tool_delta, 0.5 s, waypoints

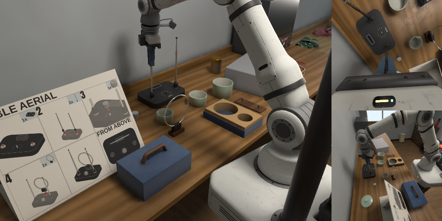R -58 458 1124, 0 100 1, 33 1 -94, 7. Camera 652, 0 52 85, 100 0 0

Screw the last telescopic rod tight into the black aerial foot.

R500500501500500500526
